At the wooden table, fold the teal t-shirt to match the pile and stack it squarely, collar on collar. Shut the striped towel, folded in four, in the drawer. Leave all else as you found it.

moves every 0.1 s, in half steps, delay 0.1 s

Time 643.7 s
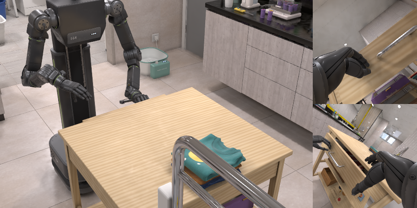C530 R409729660546588491579455458081t513490603i518588605m503589606r489590602l477585587e330734725 L479760686534544417484590541006t513470605i518452605m503452605r489451602l477449592e461734801

L520498470r500501500e511496467
L519498472e511494467
L519500472e508494468
L518498474
L517500475
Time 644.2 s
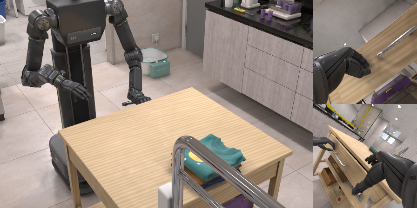C530 R409729660546588491579455458081t513490603i518588605m503589606r489590602l477585587e330734725 L484760679534544417484590541006t513470605i518452605m504452606r489451602l477449592e463733794

L517498477
L517500477
L516498479
L515500481m499497501
L512498481
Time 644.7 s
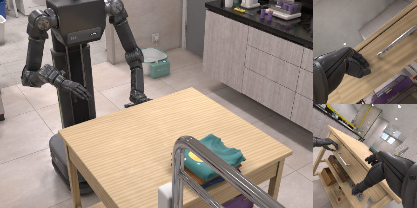C530 R409729660546588491579455458081t513490603i518588605m503589606r489590602l477585587e330734725 L487760674534544417484590541006t513470605i518452605m504452606r489451602l477449592e464732789

L510500485
L509498487
L508498489
L506498492
Lm500496501
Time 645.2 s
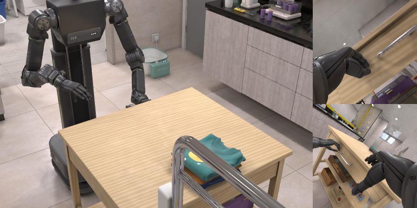C530 R409729660546588491579455458081t513490603i518588605m503589606r489590602l477585587e330734725 L489760671534544417484590541006t513470605i518452605m503452605r489451602l477449592e465731785

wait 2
L501498498
L502498496r500499500
L505498496m500496502
L505498494
L505498494
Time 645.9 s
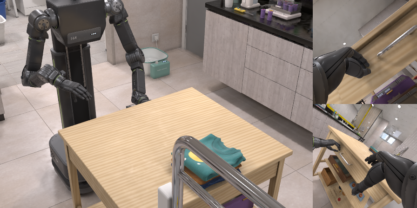C530 R409729660546588491579455458081t513490603i518588605m503589606r489590602l477585587e330734725 L489760671534544417484590541006t513470605i518452605m503452605r489452602l477449592e466730784

L505498494m500496502
L505498494
L504498493
L504498493
L503498495
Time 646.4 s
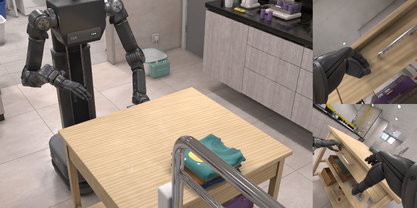C530 R409729660546588491579455458081t513490603i518588605m503589606r489590602l477585587e330734725 L490760669534544417484590541006t513470605i518452605m504452605r489451602l477449592e466730782

hold
Lm500495502
L502500496
Lm500494503
hold
Lm499493503r500498501
hold
L499500502
L496500507t500501500i500499500m499491503r500496501
L493500512m500491503r500496501
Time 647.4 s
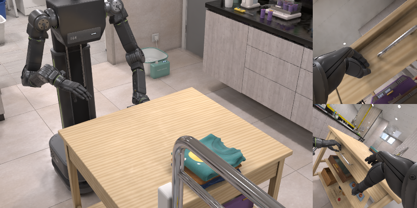C530 R409729660546588491579455458081t513490603i518588605m503589606r489590602l477585587e330734725 L490760669534544417484590541005t513470605i518452605m503453605r490452602l477449592e466730781

L491498518500502500500t500502500i500498500m500491503l500499500
L490496524t500501500r500499500
L488498527t500502500i500497500m500497500l500497500
L486498531500502500500i500498500m500503498
L485498533502502501500t500503500i500498500r500498500l500497500
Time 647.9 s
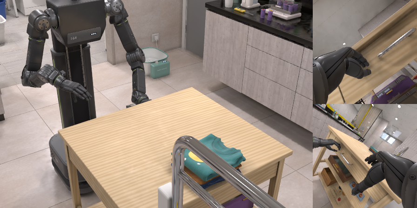C530 R409729660546588491579455458081t513490603i518588605m503589606r489590602l477585587e330734725 L489760672533544417484590541013t513472605i518449605m503443608r490448603l477448592e466731786

L484498535t500503500i500498500m500502498r500497500l500497500e493508539
L483498536502502501500t500503500i500498500e492508541
L484494539502504501500t500504500i500496500m500497500r500496500l500496500e495506545
L485494542504504502500t500502500i500497500m500498500r500498500l500498500
L487490543505506503500t500506500i500494500m500494500r500494500l500494500
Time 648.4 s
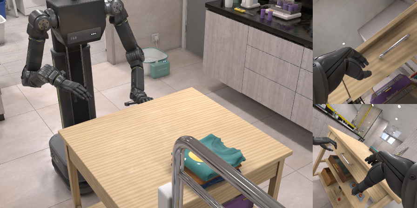C530 R409729660546588491579455458081t513490603i518588605m503589606r489590602l477585587e330734725 L486760679532546417484589543018t513476605i518446605m503445605r490445603l477443592e465732794

L487486545508506502500t500502500i500498500m500498500r500498500l500498500
L489482546510508503500t500507500i500493500m500493500r500494500l500494500
L489480546510508503500t500502500i500498500m500498500r500498500l500499500
L491478547510508503500t500507500i500493500m500494500r500494500l500494500
L491478547512508504500t500502500i500499500m500499500r500498500l500498500
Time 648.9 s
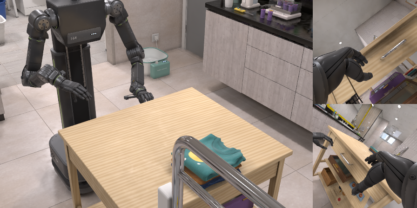C530 R409729660546588491579455458081t513490603i518588605m503589606r489590602l477585587e330734725 L483758688527551418484586549032t512482605i518438605m503438605r490438603l477437592e465732805

L492478545512508504500t500507500i500494500m500494500r500493500l500493500
L493476544512508504500t500502500i500499500m500498500r500498500l500498500
L494476542512506504500t500507500i500494500m500493500r500494499l500494500
L493476539512506504500t500502500i500498500m500499500r500499499l500498500
L494474537510506503500t500506500i500493500m500494500r500494500l500494499
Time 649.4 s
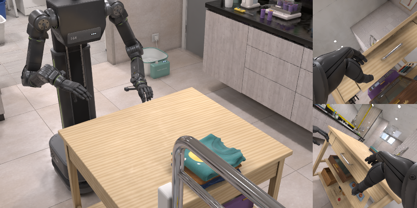C530 R409729660546588491579455458081t513490603i518588605m503589606r489590602l477585587e330734725 L482754696522559422485581556043t512488605i518433605m503433605r490432602l476430592e462731816

L495472536510506503500t500502500i500498500m500498500r500498500l501499500
L497472532511504501500t500507500i500493500m500493500r500493500l500495499e396520504
L497474532511504501500t500503500i500498500m500498500r500498500l500498500e396516495
L498478530511502501500t500507500i500493500m500493500r500493500l500494498e420510494
L499480529510502503500t501503500i500497500m500497500r500497500l500498499e439506495
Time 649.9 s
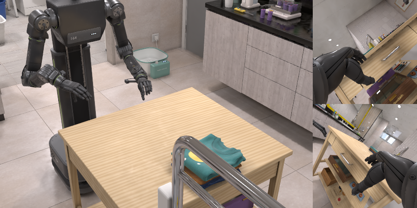C530 R409729660546588491579455458081t513490603i518588605m503589606r489590602l477585587e330734725 L480749702518564425485577562056t512495605i518426606m503426605r489426602l477424591e445734820

L500482525508502502500t501508500i500492500m500492500r500492500l500494497
L500482522508502502500t500504500i500497500m500497500r500497500l500497499
L500484521506502501500t500508500i500493500m500492500r500492500l500494497e489498508
L500486518506502501500t500508499i500492499m500491500r500491500l500494497e497496510
Ll500495497e504496509
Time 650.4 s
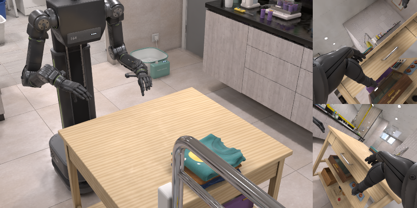C530 R409729660546588491579455458081t513490603i518588605m503589606r489590602l477585587e330734725 L480745708515569429486572568073t513503605i518417606m503418606r489418602l476417588e436735820

L499494506
hold
hold
hold
hold
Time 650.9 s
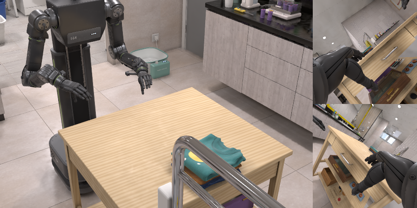C530 R409729660546588491579455458081t513490603i518588605m503589606r489590602l477585587e330734725 L480744709514571431486571569081t513510603i518411604m503411606r489410602l477414587e437734821

hold
hold
hold
hold
hold
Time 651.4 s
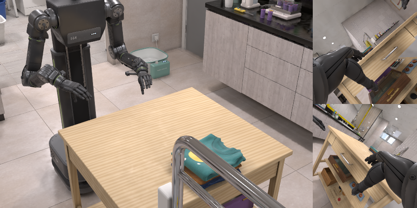C530 R409729660546588491579455458081t513490603i518588605m503589606r489590602l477585587e330734725 L480744709514571431486571569081t513510603i518411604m503411606r489410602l477414587e437734821

hold
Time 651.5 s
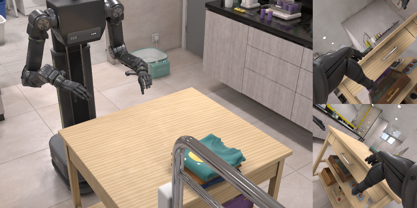C530 R409729660546588491579455458081t513490603i518588605m503589606r489590602l477585587e330734725 L480744709514571431486571569081t513510603i518411604m503411606r489410602l477414587e437734821

hold
hold
hold
hold
hold
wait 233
done
